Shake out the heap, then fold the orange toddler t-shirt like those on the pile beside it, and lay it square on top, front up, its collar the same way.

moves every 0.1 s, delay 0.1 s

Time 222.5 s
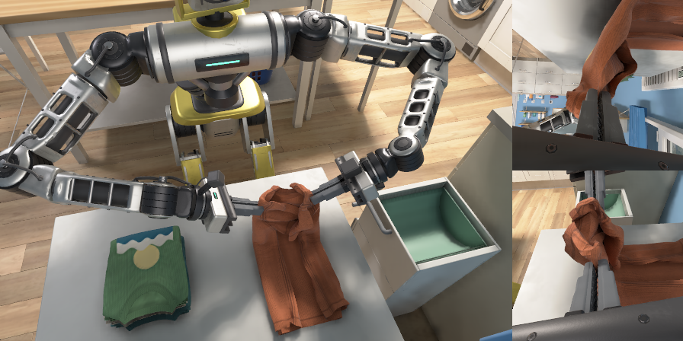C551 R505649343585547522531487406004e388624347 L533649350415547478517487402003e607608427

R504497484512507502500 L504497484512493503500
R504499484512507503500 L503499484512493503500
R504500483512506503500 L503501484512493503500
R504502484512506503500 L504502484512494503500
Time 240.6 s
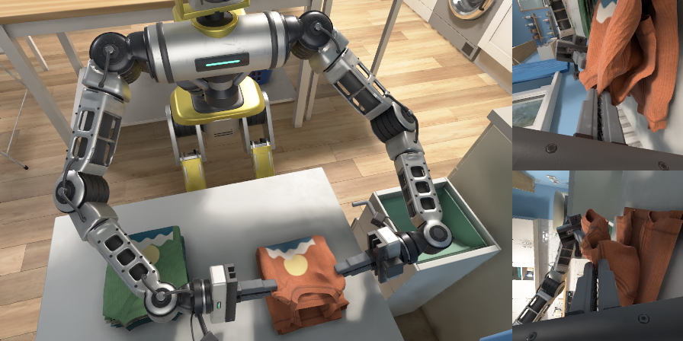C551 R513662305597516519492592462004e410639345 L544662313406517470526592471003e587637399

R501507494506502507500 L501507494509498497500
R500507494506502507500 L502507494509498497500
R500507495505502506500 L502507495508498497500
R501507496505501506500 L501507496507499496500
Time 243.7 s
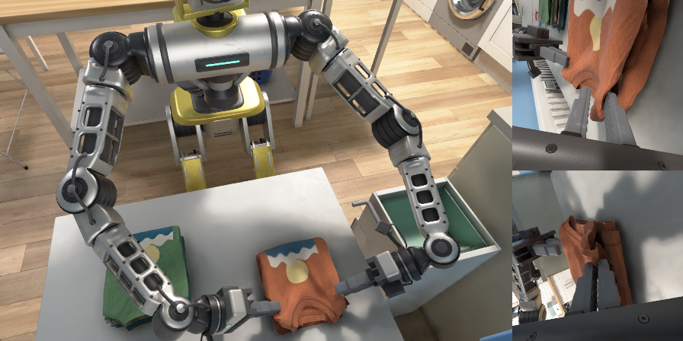C551 R514674298586547522455588488004e420629338 L547671307415547478546588511018e584630388

L510494503
L510495503
L508495502
L505495501500500500503
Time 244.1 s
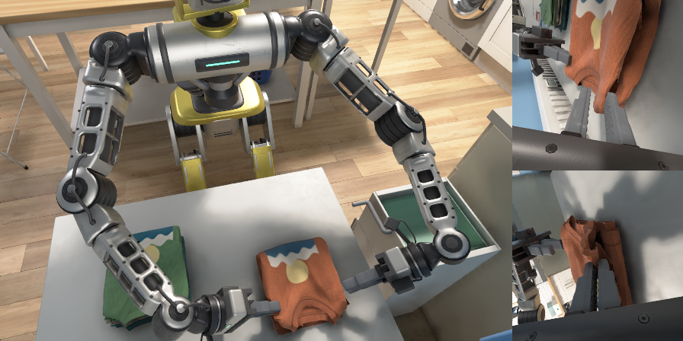C551 R514674298586547522455588488004e420629338 L551669308415547478546588511018e585629389

L502495501501500498500
L500495501501500496506
L499495502501499492500
L499496503502499488507e512485506
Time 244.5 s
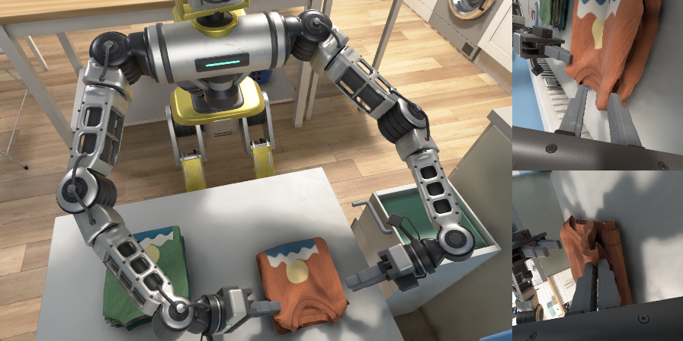C551 R514674298586547522455588488004e420629338 L551667308417551479550586512026e587627390

L498497503503499485500
L498498503503500483506
L498499504503500482500
L499498504503499482503
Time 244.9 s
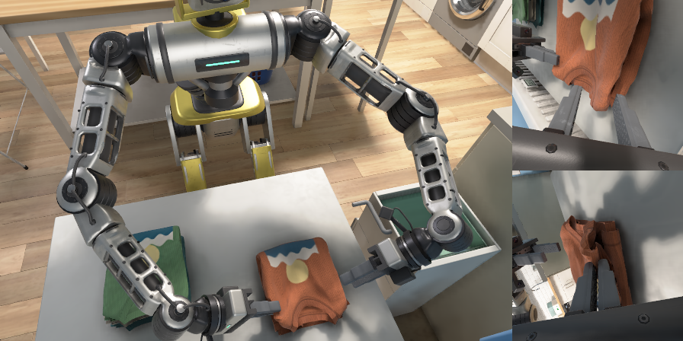C551 R514674298586547522455588488004e420629338 L551666309431570481568572516039e591621392

L499499503503499483500
L499500502503500484500
L497502502503500486500
L497503501503499486503
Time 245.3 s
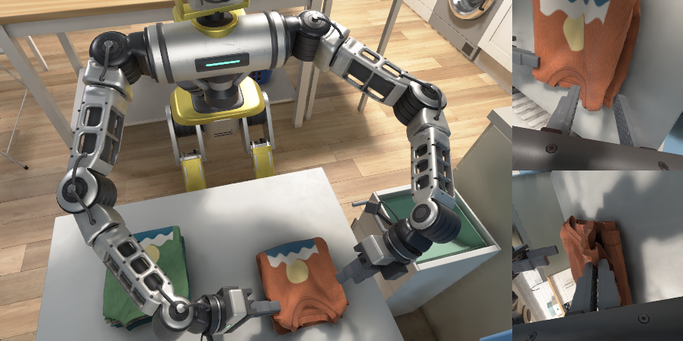C551 R514674298586547522455588488004e420629338 L550665311450585484583552520042e592615391

L497504501502499486500
L496504500502500486500
L497505500502500486500
L496505500502500486500
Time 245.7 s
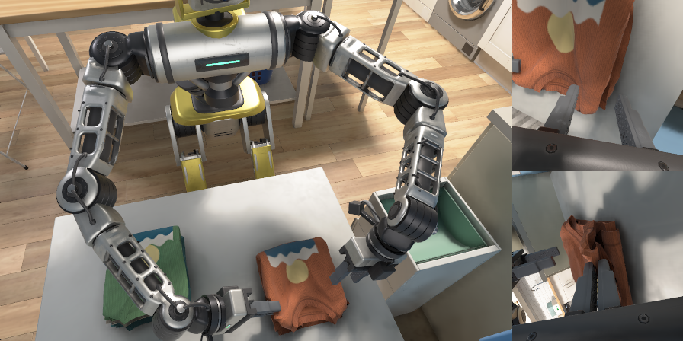C551 R514674298586547522455588488004e420629338 L549667311469594486592534522045e590611387

L497505501502499488500e492490489
L496504500502499490500e491492489
L498502500501500492500
L499502500501500495500
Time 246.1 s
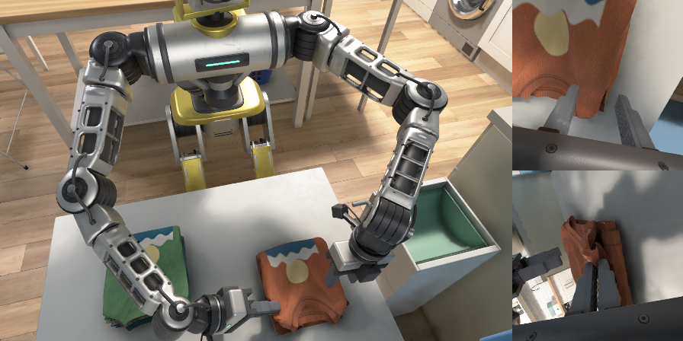C551 R514673298586547522455588488004e420629338 L547669311485598489596517524045e586608382

hold
hold
hold
L499502500
L499504500
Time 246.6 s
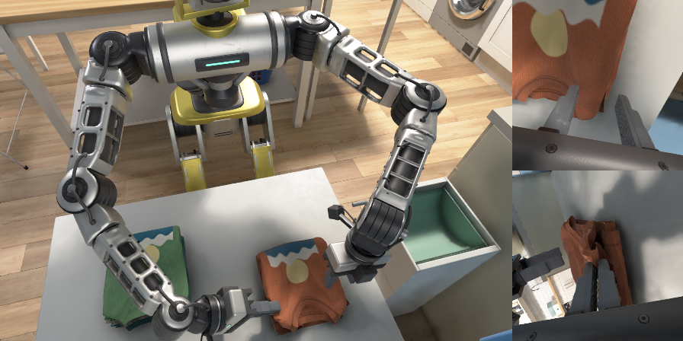C551 R514674298586547522455588488004e420629338 L547669311488599490596514524045e585608381

L500506500
L500507500
L499509500
L499510500500500500503
